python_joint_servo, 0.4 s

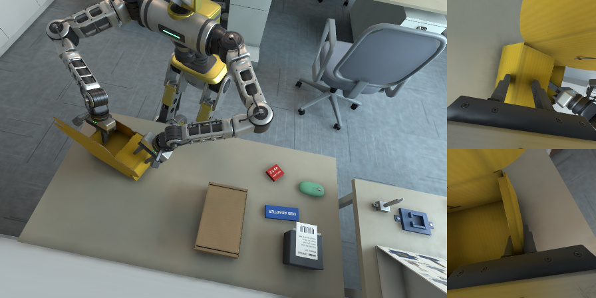R joints 80 32 -100 97 60 -70 73, 504 -117 22, 34 -1 -94, 0 -100 1, 9. L joints 78 52 -92 104 85 -40 57, 503 109 93, 35 -57 -75, 0 -80 60, 45. Torso joints 338. Base. Camera 727 512 916, -45 -16 -88, -49 87 9
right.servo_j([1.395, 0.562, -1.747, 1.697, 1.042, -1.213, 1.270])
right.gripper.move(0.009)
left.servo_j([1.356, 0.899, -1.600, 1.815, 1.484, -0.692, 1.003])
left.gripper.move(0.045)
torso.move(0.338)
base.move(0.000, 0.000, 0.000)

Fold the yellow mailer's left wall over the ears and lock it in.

right.servo_j([1.396, 0.560, -1.746, 1.699, 1.038, -1.212, 1.274])
right.gripper.move(0.000)
left.servo_j([1.466, 0.753, -1.671, 1.816, 1.274, -0.964, 1.212])
